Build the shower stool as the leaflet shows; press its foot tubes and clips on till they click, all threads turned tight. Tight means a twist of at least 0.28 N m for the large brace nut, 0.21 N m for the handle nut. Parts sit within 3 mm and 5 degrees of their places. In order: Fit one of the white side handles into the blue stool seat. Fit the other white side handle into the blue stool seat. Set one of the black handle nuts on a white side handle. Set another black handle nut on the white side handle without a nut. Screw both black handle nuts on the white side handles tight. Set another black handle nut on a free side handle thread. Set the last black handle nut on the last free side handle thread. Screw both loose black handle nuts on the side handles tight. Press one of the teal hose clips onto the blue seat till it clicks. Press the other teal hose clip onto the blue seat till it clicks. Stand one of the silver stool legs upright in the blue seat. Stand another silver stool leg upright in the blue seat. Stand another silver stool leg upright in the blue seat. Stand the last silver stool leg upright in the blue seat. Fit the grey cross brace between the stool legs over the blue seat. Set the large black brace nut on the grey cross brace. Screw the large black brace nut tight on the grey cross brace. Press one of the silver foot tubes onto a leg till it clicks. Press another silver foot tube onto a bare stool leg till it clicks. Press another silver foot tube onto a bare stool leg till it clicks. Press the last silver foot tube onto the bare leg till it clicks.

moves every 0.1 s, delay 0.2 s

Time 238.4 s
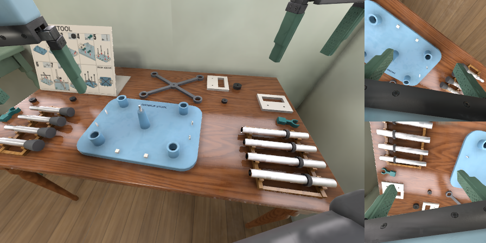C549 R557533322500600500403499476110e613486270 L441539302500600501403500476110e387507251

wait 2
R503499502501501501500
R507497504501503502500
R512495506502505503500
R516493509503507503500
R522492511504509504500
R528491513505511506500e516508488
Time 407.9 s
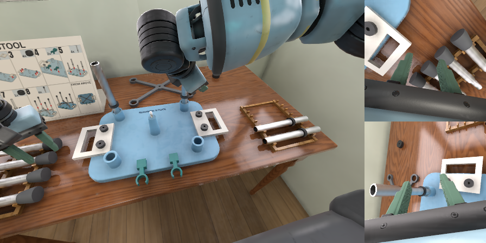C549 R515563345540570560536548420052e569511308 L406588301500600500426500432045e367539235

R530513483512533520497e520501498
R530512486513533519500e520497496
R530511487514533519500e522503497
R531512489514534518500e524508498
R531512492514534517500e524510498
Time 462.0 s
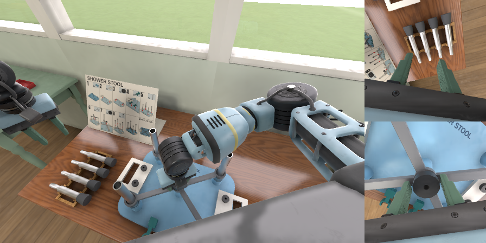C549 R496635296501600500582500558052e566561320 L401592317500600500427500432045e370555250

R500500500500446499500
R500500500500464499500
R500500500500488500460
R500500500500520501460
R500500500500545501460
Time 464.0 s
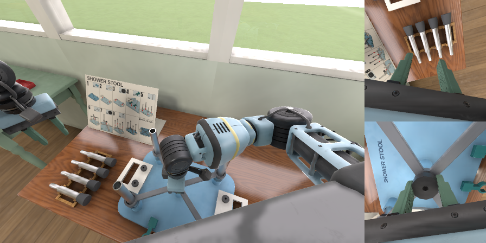C549 R496635296500600498473499404040e571578314 L401592317500600500427500432045e370555250

R499501498503561500500
R499501498503561500500
R499501498503561500500e498518490
R499501498502561500500
R499501498502561499500
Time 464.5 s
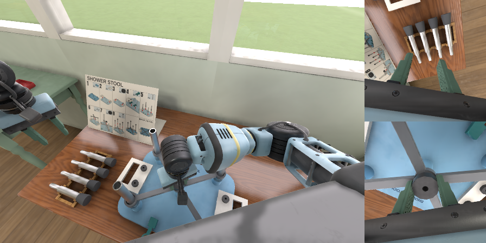C549 R496635296499600499402499481040e572588310 L401592317500600500427500432045e370555250

R500501498502562499500
R500501497502561499500e496520486
R500501497501561499500
R500501497501559500500
R500501497501539499500e496513489
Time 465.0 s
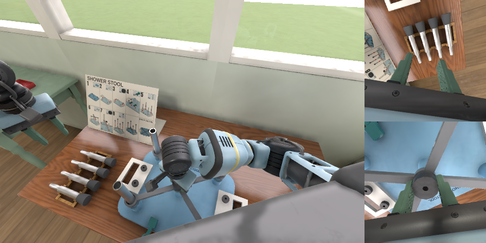C549 R496635296500600499439500579040e571598302 L401592317500600500427500432045e370555250

R500501497501516499500
hold
hold
R500501497500500499512
R500500496500495499500
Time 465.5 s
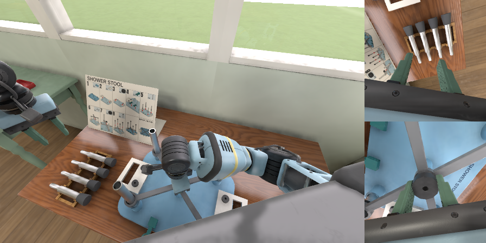C549 R495635297500600500470500595040e570601300 L401592317500600500427500432045e370555250

R500500498501476499500
R500499501500456500500e504481516
R501500502499447500500e505469523
R501500501499444500500
R500500500499444500500e501477515
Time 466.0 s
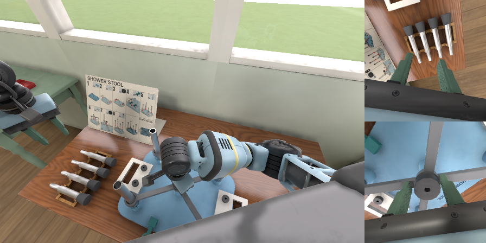C549 R496635296500600500425500566052e571594306 L401592317500600500427500432045e370555250

R500500499499444499500
R500499501500444499500
R500500501499444500500
R500500500499444500500e500482509
R500500500499444499500
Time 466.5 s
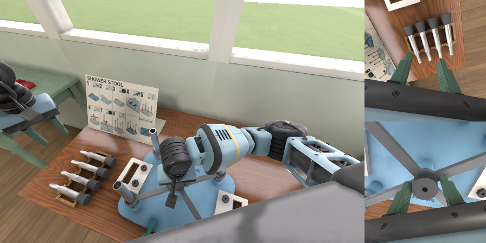C549 R496635296500600500405500468052e571584312 L401592317500600500427500432045e370555250

R500500500499444499500
R500500501499444500500
R500500501499443500500e498483507
R500500500500444499500
R500500500500444499500
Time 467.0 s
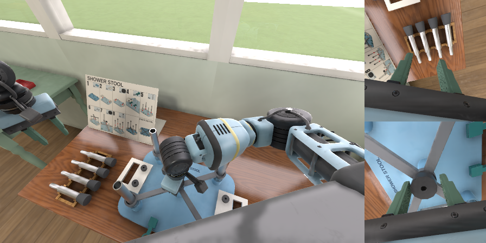C549 R496635296500600500479500402052e570575316 L401592317500600500427500432045e370555250

R500499500499444499500
R500499500499443500500
R500500500499444500500e497484504
R500500500500444499500
R499500501500444499500
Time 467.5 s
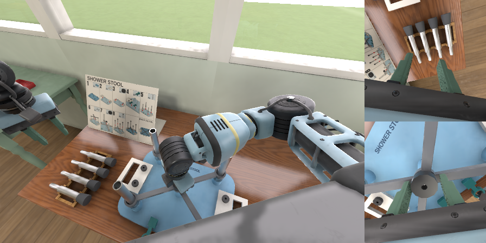C549 R496635296500600500573500432052e568567318 L401592317500600500427500432045e370555250

R500500500499444499500
R500500500499443499500
R500500500499443500500e496485503
R500500500499444500500
R500499500500444499500
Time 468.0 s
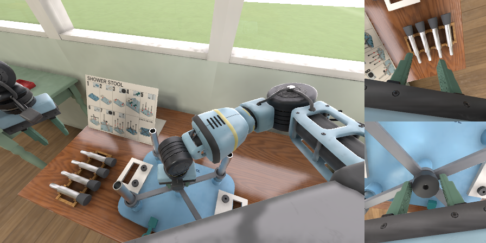C549 R496635296500600500596500529052e566560320 L401592317500600500427500432045e370555250

R500500500500444499500
R500500500499444499500
R500500500499447500500
R500499501500466500500
R500500500500491500460
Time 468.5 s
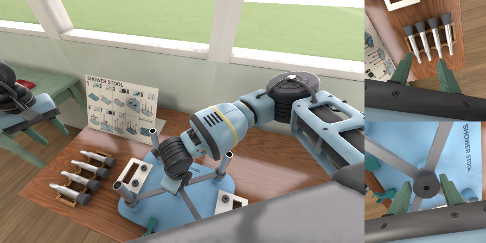C549 R496635296500600500525500597052e564554321 L401592317500600500427500432045e370555250

R500500500500522500460e500502500
R500500500500547501460
R500500499500558501490
R500500499500560501490
R500501498501561501490e504512498
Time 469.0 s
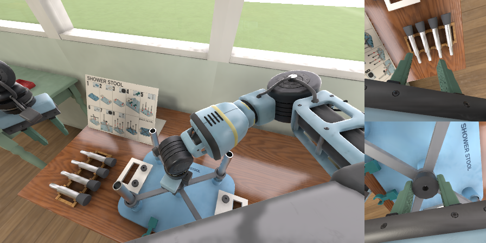C549 R496635296500600500565500576043e565556320 L401592317500600500427500432045e370555250

R500501498501561501500
R499501498501561501500
R499501498500560501500
R499501498500561501500e504513497
R499501498501561501500
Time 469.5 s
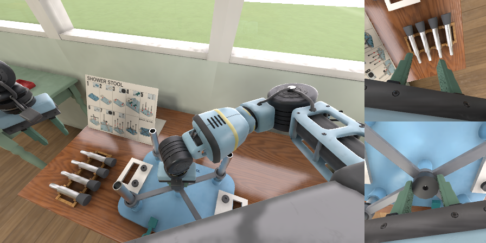C549 R496635296501600500597499476043e567564319 L401592317500600500427500432045e370555250

R499501498501561501500
R499501498501560502500
R499501498501561502500e504516495
R499501498502561502500
R499501498502560501500
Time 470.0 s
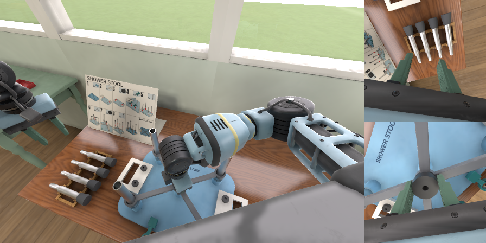C549 R496635296501600499522499402043e569571317 L401592317500600500427500432045e370555250

R499501498502560501500
R499501498502561501500e502516493
R499501498502561501500
R499501498502561500500
R499501498502560500500
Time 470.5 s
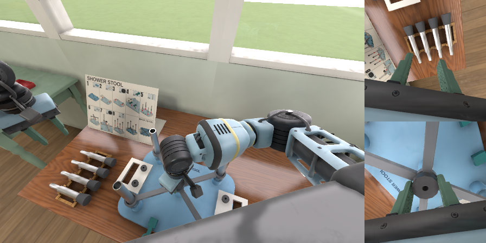C549 R496635296500600499422499437043e571580313 L401592317500600500427500432045e370555250

R499501498502560500500e499517491
R499501498501560500500
R500501498501561500500
R500501498501561500500e497520488
R500501497501560500500
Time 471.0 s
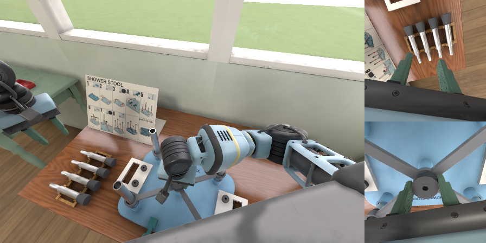C549 R496635296500600500409500541043e571590308 L401592317500600500427500432045e370555250

R500501497501556500500
R500501497500536500500
R500501497500514500500
hold
hold
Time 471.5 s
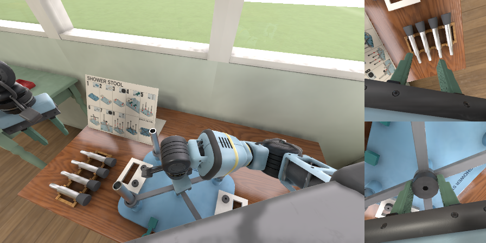C549 R496635296500600500463500593043e570598303 L401592317500600500427500432045e370555250

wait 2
R500501497500499500510
R500500497500495500500
R500500498500476500500e502490507
R500499501500456500500
R500500501500446500500
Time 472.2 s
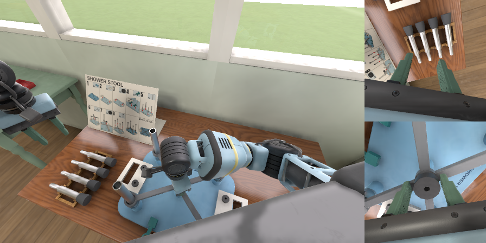C549 R496635295500600499456501590053e570596304 L401592317500600500427500432045e370555250

R500500500499444500500e502481513
R500499500499444500500
R500499501499445500500
R500500500499445499500
R500500501499444499500e498481509
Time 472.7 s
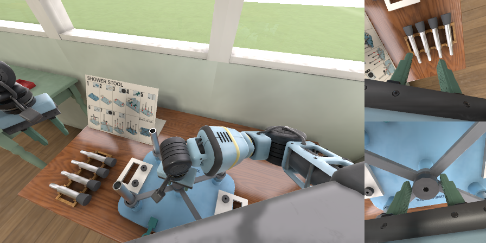C549 R496635295500600500401500513053e571586310 L401592317500600500427500432045e370555250

R500500501499444499500
R500500501499444500500
R500501500499444500500
R500500500500444500500e497483508
R500499500500444499500
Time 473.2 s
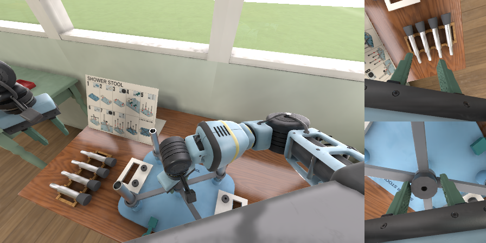C549 R496635296500600500438500421053e571578315 L401592317500600500427500432045e370555250

R500499500499444499500
R500499500499444499500
R500500500499444500500
R500500500499444500500e495484504
R500500500500444499500
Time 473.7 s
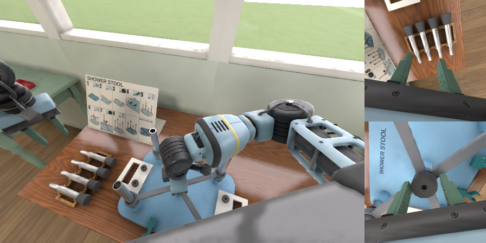C549 R496635296500600500536500407053e569570318 L401592317500600500427500432045e370555250

R500500501500444499500
R500500500499444499500
R500500500499444500500
R500500500499444500500e496485503
R500500500500444499500
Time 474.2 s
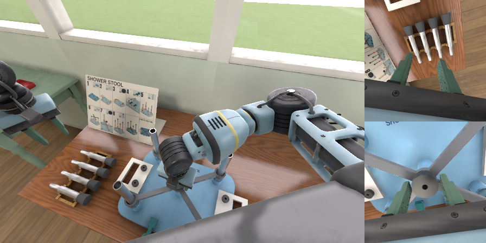C549 R496635296500600500599500484053e567563320 L401592317500600500427500432045e370555250

R499499501500444499500
R500500500499444500500
R500500500499444500500
R500500500500444499500
R500500500500448499500
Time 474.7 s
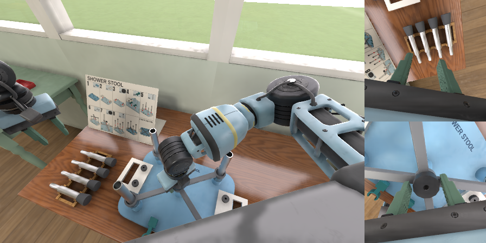C549 R496635296500600500564500577053e565556321 L401592317500600500427500432045e370555250

R500499500499467500500e496490501
R500500500499491500460
R500500500500522500460
R500500500501547501460
R500500499501558501490
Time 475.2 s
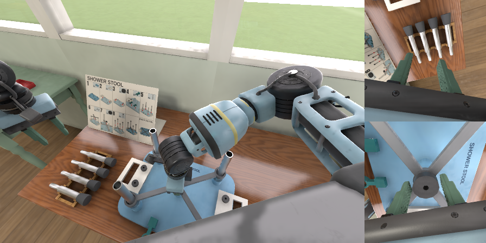C549 R496635296500600500515500599044e563553321 L401592317500600500427500432045e370555250

R500500499501561501490
R500500498500561501490e504512498
R500500498500561501500
R500500498500561501500
R499500498501561501500
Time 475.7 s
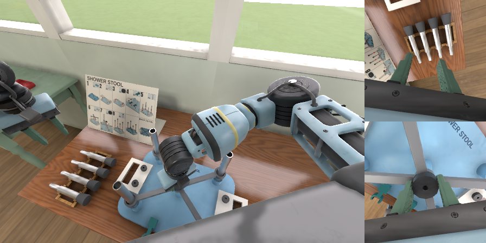C549 R496635296500600500593500536042e566560320 L401592317500600500427500432045e370555250

R499500498501561501500e504514496
R499500498500561502500
R499501498500561502500
R499501498501561501500e504515496
R499501498501561501500
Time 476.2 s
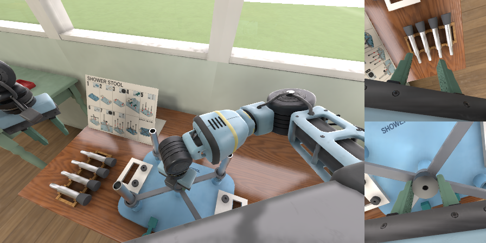C549 R496635296501600500574499433042e568568318 L401592317500600500427500432045e370556250

R499501498502561501500
R499501498502561501500
R499501498502561501500e502516495
R499501498502561501500
R499501498502561500500
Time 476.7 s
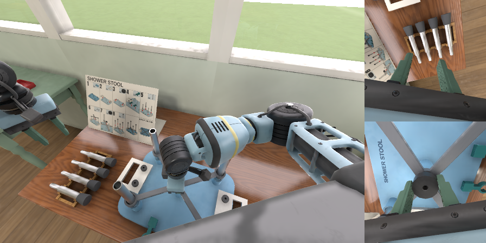C549 R496635296501600499473499404042e570576315 L401592317500600500427500432045e370556250

R499501498501561500500e500518492
R499501498501561500500
R499501498501561500500
R499501498501561500500e499518489
R499501498501561500500
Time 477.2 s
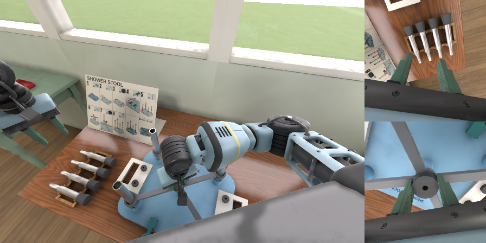C549 R496635296500600500402500481042e571585311 L401592317500600500427500432045e370555250

R500501498501561500500
R500501497501561501500e499521487
R500501497501557501500
R500501497500536501500
R500501497500515501500
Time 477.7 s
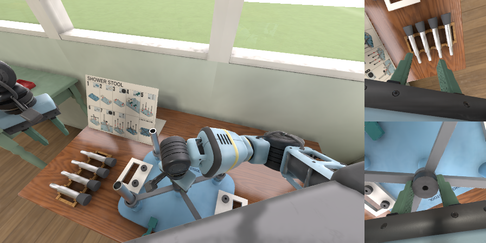C549 R496635296501600500439500579042e571595305 L401592317500600500427500432045e370555250

hold
hold
hold
hold
R500501497500499500511
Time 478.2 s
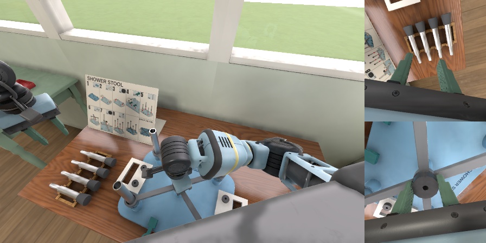C549 R496635296500600500458500591042e571597304 L401592317500600500427500432045e370555250

R500500497500495500500
R500499499500476500500
R500499501500455500500e502482512
R501500501500444500500
R501500501499441500500
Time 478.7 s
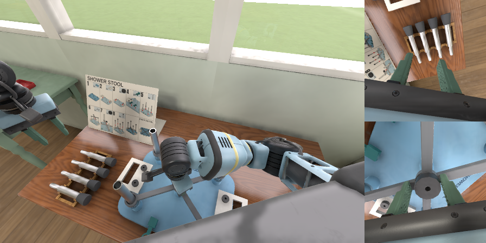C549 R495635296500600500437500577053e571593306 L401592317500600500427500432045e370555250

R500500500499441499500
R500500501499441499500e499480512
R500500500499441500500
R500500500499442500500
R500500500499441499500
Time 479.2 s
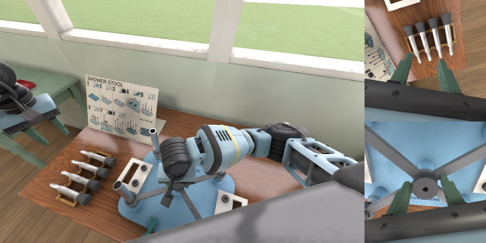C549 R496635296500600500402500481053e571583312 L401592317500600500427500432045e370555250

R500500501499441499500e497481509
R500500501499441500500
R500499500500441500500
R500499500500441499500
R499500500499441499500e495483506
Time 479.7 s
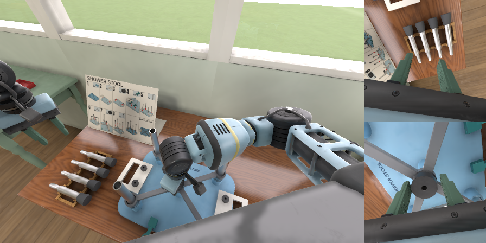C549 R496635296500600500471500404053e570574316 L401592317500600500427500432045e370555250

R500500501499441499500
R500500500499441499500
R500500500499441500500
R500500500499441500500e496484504
R500499500500441499500
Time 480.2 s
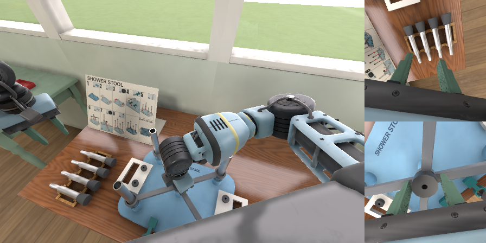C549 R496635296500600500572499430053e568567319 L401592317500600500427500432045e370555250

R499499500500441499500
R500500500499441500500
R500500501499442500500
R500500500500442499500e495486502
R500500500500445499500
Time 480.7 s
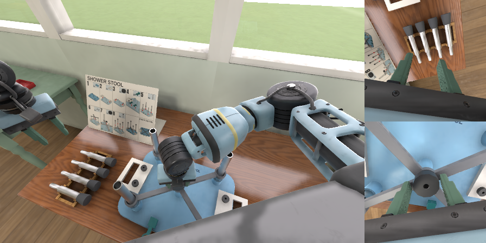C549 R496635296500600500595500531053e566559320 L401592317500600500427500432045e370555250

R500500500500464500500
R500501500499490500460
R500500500500522500460
R500500500500546500460
R500500498500557501490e504511499
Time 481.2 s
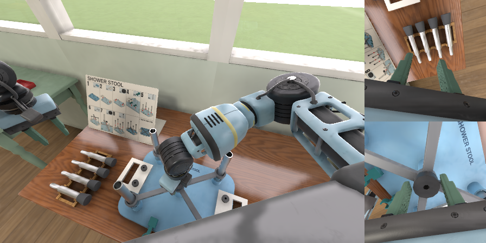C549 R496636296500600500562500578044e565557321 L401592317500600500427500432045e370556250

R500500498501560501490
R500500498501560501490
R499500498501560501500
R499500498501560501500e504512497
R499500498501561501500
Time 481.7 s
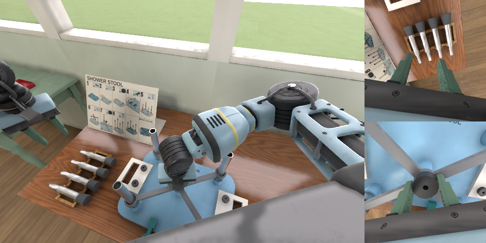C549 R496635296501600500599499487043e567563319 L401592317500600500427500432045e370555250

R499500498501560502500
R499500498501560502500
R499500498501560502500e504515495
R498500498501560502500
R498500498502560502500
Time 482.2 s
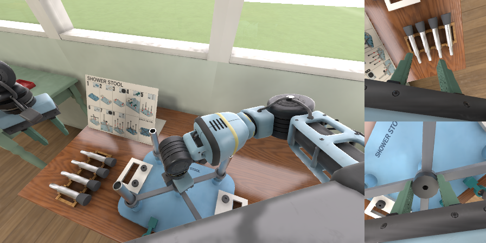C549 R496635296501600499534499406043e569571317 L401592317500600500427500432045e370555250

R499500498502561501500
R499500498502561501500e502516494
R499500498502561501500
R499500498502561500500
R499500498502558500500
